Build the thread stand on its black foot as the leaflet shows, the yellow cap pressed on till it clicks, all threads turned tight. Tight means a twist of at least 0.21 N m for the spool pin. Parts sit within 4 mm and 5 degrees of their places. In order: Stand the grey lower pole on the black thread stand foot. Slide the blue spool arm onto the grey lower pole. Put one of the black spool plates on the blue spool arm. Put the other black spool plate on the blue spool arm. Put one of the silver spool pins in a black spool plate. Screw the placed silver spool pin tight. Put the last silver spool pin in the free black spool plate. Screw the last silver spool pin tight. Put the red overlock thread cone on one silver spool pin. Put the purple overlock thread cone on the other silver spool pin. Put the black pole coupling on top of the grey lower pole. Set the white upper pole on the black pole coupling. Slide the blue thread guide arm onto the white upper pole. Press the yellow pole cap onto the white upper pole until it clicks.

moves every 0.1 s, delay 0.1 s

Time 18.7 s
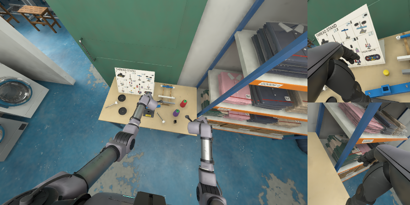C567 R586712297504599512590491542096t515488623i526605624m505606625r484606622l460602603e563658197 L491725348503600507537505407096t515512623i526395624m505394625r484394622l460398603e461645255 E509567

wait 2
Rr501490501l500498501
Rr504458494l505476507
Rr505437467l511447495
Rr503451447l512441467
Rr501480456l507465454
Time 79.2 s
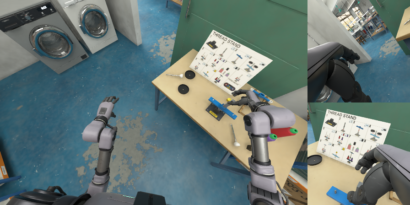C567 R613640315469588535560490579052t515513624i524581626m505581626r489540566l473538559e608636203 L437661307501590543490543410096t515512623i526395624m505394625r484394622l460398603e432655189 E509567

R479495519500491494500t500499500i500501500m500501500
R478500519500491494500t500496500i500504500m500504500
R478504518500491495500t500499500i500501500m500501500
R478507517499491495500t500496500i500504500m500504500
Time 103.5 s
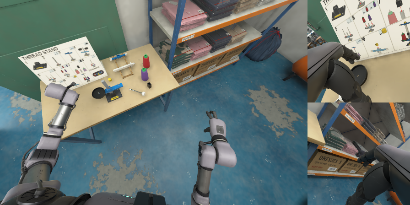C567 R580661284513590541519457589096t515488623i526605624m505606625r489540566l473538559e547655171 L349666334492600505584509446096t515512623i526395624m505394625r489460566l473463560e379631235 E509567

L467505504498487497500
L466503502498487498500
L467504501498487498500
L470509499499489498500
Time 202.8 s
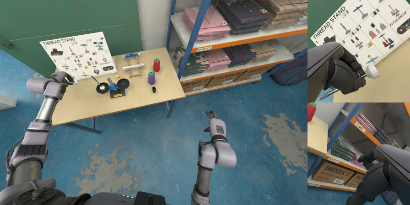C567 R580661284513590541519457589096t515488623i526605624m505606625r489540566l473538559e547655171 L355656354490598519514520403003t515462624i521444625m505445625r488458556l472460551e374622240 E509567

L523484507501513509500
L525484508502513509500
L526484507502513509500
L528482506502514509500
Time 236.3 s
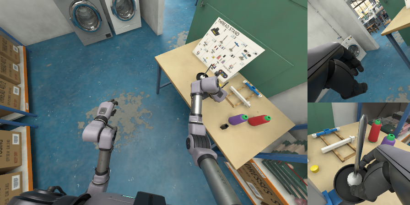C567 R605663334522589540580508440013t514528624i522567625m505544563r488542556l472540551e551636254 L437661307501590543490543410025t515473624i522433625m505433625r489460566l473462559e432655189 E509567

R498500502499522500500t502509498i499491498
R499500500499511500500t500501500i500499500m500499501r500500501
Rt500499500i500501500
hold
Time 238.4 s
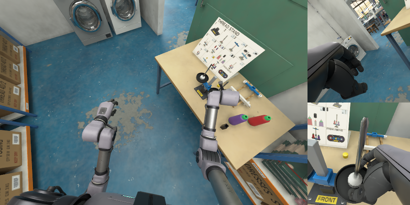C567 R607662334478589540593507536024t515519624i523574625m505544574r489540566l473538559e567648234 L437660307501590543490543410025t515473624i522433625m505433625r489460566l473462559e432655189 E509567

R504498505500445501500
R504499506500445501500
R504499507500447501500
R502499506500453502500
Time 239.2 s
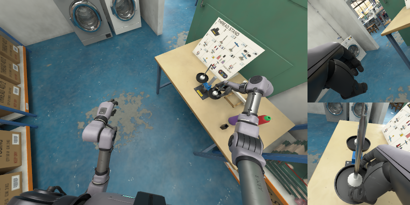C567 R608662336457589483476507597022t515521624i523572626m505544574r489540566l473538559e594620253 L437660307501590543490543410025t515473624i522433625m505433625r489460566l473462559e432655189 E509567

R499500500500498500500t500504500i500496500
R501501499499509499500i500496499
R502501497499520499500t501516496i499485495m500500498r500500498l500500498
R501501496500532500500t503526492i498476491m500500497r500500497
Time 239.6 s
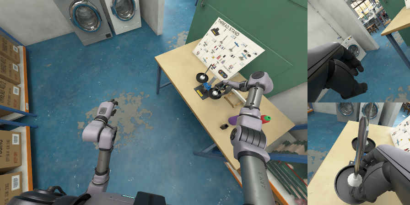C567 R608662336458589481471507595017t515524625i522567626m505544574r489540566l473538559e593617255 L437661307501590543490543410025t515473624i522433625m505433625r489460566l473462559e432655189 E509567

R500501494500541500500t503526491i498476490m500500497r500500497l500500497
R498501494501545500500i498476491m500500497r500500497
R497500495501547501500t505523493i498477492m500500497r500500497l500500498
R497500495501548501500t506521494i498479492m500500497r500500497l500500498
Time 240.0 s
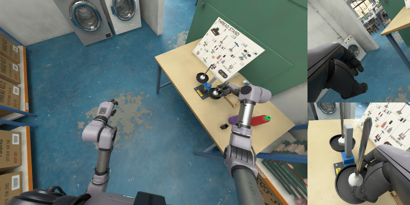C567 R608662335455589506528507596013t512527624i522566625m505544570r489540563l473538556e591637236 L437661307501590543490543410025t515473624i522433625m505433625r489460566l473462559e432655189 E509567

R497500496501548500500t506518495i498480493m500500497r500500497l500500498
R496500496500549500500t506515496i499484495m500500497r500501497l500501498
R495500497500549500500t505513497i499486496m500500497r500501497l500501498
R495500498500549499500t504512497i499487496m500500497l500501498
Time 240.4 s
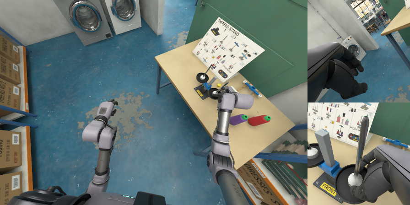C567 R607662334470589535584508553014t514526624i522566625m505544566r488541558l473538554e574647231 L437660307501590543490543410025t515473624i522433625m505433625r489460566l473462559e432655189 E509567

R494500499499549499500t503512497i499488496m500501498r500501499l500501498
R494500501499548500500t502512497m500501498
R494500502500549500500t502514497i499486496r500502499l500501499
R494500503499548499500t503517496i499484495
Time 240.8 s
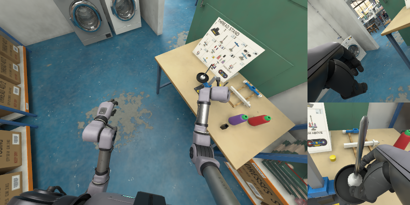C567 R606662334501589546598508483015t515525624i522566625m505545563r488542556l472539551e555645243 L437660307501590543490543410025t515473624i522433625m505433625r489460566l473462559e432655189 E509567

R494500503499547500500t504519495i499483494
R495499504500541500500t504518495
R497500503499530500500t503515497i499485496
R498500502499517500500t501506499i499494499
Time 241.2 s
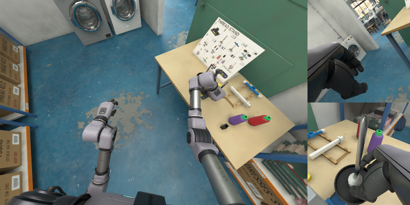C567 R605662334530589536566508425014t514526624i522566625m505545562r488543556l472540551e552631260 L437660307501590543490543410025t515473624i522433625m505433625r489460566l473462559e432655189 E509567

R499500501500507500500t500499500i500499500
R499500500500502500500i500500499
Rt501499500
Rt501499500i500500499
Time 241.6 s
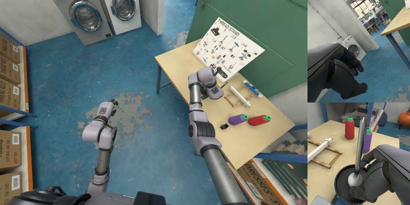C567 R605662334535589530553507416017t514525624i522568625m505545562r488543556l472540551e552625265 L437661307501590543490543410025t515473624i522433625m505433625r489460566l473462559e432655189 E509567

Rt500497500i500501500
R500500500t500495500i500504500m500499502r500499502l500499502
Ri500505501m500499506r500498506l500499504
R501500500500497500500t501498500m500500507r500497506l500499504
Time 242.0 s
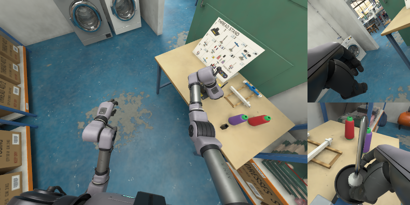C567 R605662335535589530553507416022t514521624i523571625m505544564r488543557l472539552e552625265 L437660307501590543490543410025t515473624i522433625m505433625r489460566l473462559e432655189 E509567

R501500498499490500500t501499500i500501500m500500506r500498506l500499505
R502499497499481500500m500500505r500499504l500499504
R503499497500470501500m500499504r500500503l500499503
R504499497500460501500m500500503r500500502l500499502
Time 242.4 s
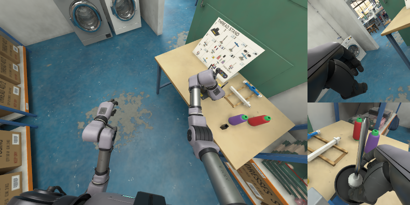C566 R605662334527589536570507429024t515519624i523573625m505544572r489540564l473538558e552630260 L437660307501590543490543410025t515473624i522433625m505433625r489460566l473462559e432655189 E509567

R506499497501454500500
R507499498501449500500
R507500499501447500500
R506500501501447500500
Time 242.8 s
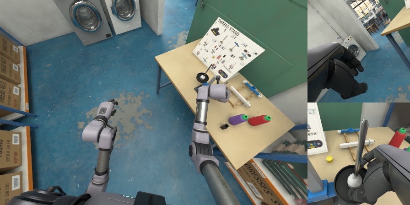C567 R606662334496589545599508493024t515519624i523573625m505544574r489540566l473537559e556645243 L437660307501590543490543410025t515473624i522433625m505433625r489460566l473462559e432655189 E509567

R506499503501445500500
R506499504501446500500
R505499505500447501500
R504499506500446501500
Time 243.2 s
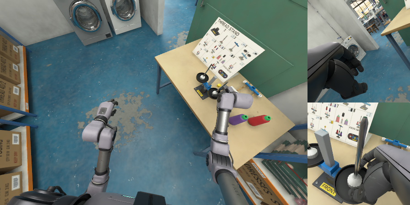C567 R607662334465589528573507567024t515519624i523573625m505544574r489540566l473537559e576647232 L437661307501590543490543410025t515473624i522433625m505433625r489460566l473462559e432655189 E509567

R504499506500446501500
R503499506500449502500
R501499506500454502500
R500500505501462502500t500502500i500498500
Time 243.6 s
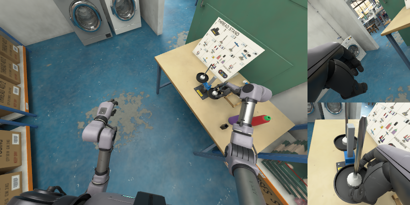C567 R608662335455589494503508600024t515519624i523573625m505544574r489540566l473537559e593633240 L437661307501590543490543410025t515473624i522433625m505433625r489460566l473462559e432655189 E509567

R499500503500472501500t500505500i500496500
R499500501500482500500
R499500500500492500500t500504500i500496500
R500500499500502500500t500503500i500496500
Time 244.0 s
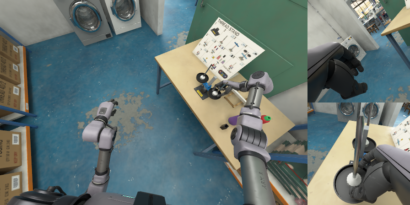C566 R608662336458588479466507594018t515523624i523570625m505544574r489540566l473537559e593615257 L437660307501590543490543410025t515473624i522433625m505433625r489460566l473462559e432655189 E509567

R501500499500514499500i500498500
R501501497499525499500t501515496i499486496m500500498r500500498l500501498
R500501495499535500500t503526492i498476491m500500497r500500497l500500497
R499501494500541501500t504528490i498474489m500500497r500500497
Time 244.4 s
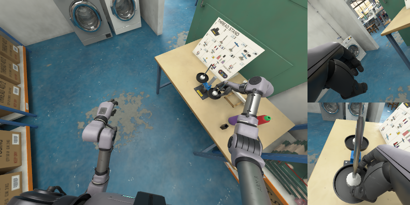C567 R608662336456589489492508599013t514527624i522566625m505544573r489540565l473538558e594624249 L437660307501590543490543410025t515473624i522433625m505433625r489460566l473462559e432655189 E509567

R498501494501545500500t505527491i498474489m500500497r500500497l500500498
R497500495501548500500t506524492i498476490m500500497r500500497l500500498
R496500496501549500500t507522494i498478492m500500497r500500497l500500498
R496500497500548500500t507519495i498480493m500500497r500501497l500500498
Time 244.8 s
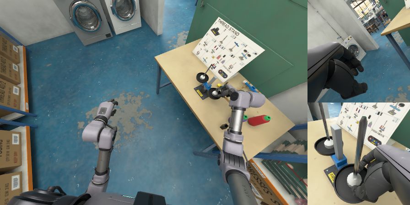C567 R608662334459589520557508582012t512528623i522566625m505544569r489540561l473538555e587641232 L437661307501590543490543410025t515473624i522433625m505433625r489460566l473462559e432655189 E509567

R496500498500548500500t507516496i499483495m500500497r500501497l500501498
R495500499500549499500t506513497i499486496m500500497l500501498
R494501499500548499500t505511498i499489497m500500497r500501498l500501498
R493501501500548499500t504510498i499490497
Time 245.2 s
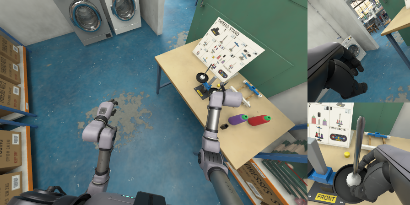C567 R607662333483589542597508523013t514527624i522566625m505544565r488541557l473538553e567648234 L437661307501590543490543410025t515473624i522433625m505433625r489460566l473462559e432655189 E509567

R493501502500548499500t503509498i499491497m500501498r500501499l500501499
R493500503499548500500r500501499
R494500504499548500500l500501499
R495500505499547499500t504513497i499486496
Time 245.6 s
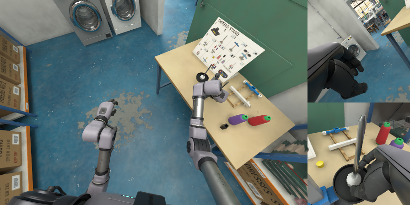C567 R606663334515589543588508453014t514527624i522567625m505545563r488543556l472539551e553642248 L437661307501590543490543410025t515473624i522433625m505433625r489460566l473462559e432655189 E509567

R496500504499538499500t504516496i499483495
R497499503500527499500t503512497i499487496
R498500501500515500500t501503499i500496499
Rt500499500i500501500
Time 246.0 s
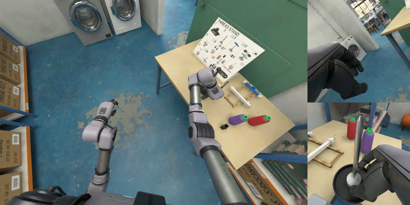C566 R605663334535589530555507417014t514527624i522567625m505545563r488543555l472540551e552626263 L437660307501590543490543410025t515473624i522433625m505433625r489460566l473462559e432655189 E509567

Rt500499500
Rt500499500i500501500
Rt500499500i500501500
Rt500496500i500503500
Ri500504500
Rt500496500i500503500m500499503r500499503l500499503
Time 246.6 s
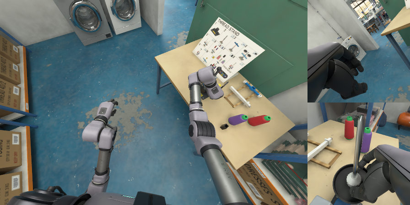C567 R605663334535589529553507415018t514524624i523570625m505545563r488543555l472540551e552625265 L437660307501590543490543410025t515473624i522433625m505433625r489460566l473462559e432655189 E509567

R500500500500499500500t501497500m500499506r500499505l500499504
R501499499500492500500m500500506r500499505l500499504
R502499498500483500500m500500506r500499506l500499505
R502499497500473500500m500500505r500499505l500499504
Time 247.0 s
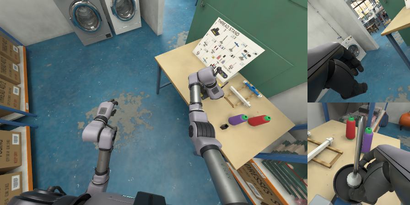C566 R605662334533589531557507418023t515520624i523573625m505544568r488542560l473539554e552627263 L437660307501590543490543410025t515473624i522433625m505433625r489460566l473462559e432655189 E509567

R503498497500464500500i500501500m500499504r500499504l500499503
R505499497500456500500
R507500498500449500500l500500501
R507500499501447500500m500500501
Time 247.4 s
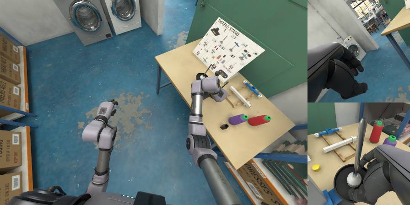C567 R606662334512589543591508459024t515520624i523574625m505543573r489540566l473538559e553641249 L437660307501590543490543410025t515473624i522433625m505433625r489460566l473462559e432655189 E509567

R507499501501447500500
R506499503501447500500
R506499504501447500500
R505500504500446501500
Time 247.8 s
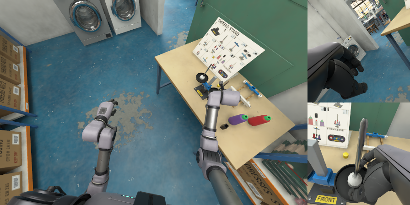C567 R607662334478589539593507537024t515520624i523574625m505543574r489540566l473538559e568648234 L437660307501590543490543410025t515473624i522433625m505433625r489460566l473462559e432655189 E509567

R504499504500446501500
R504498506500446502500
R503499507500448502500
R502500506500453502500
